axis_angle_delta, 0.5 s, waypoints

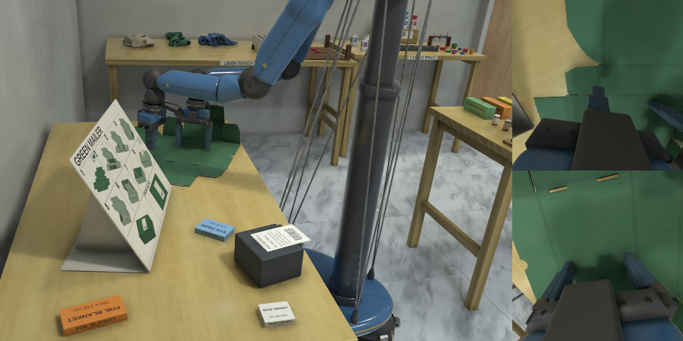R 481 -2 20, -1 26 -97, 100 -1 -1, 94. L 585 138 55, 10 -4 -99, -19 -98 2, 0. Base. Camera 55 1596 671, 11 -91 -41, -99 -15 6

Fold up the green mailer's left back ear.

right position: -0.6 -1.0 -0.9; rotation: -0.23 -0.71 -0.67 0.4
left position: 0.9 4.9 -0.8; rotation: 0.10 0.11 0.99 10.3; gripper: 0.0
base: 0.0 0.0 0.0
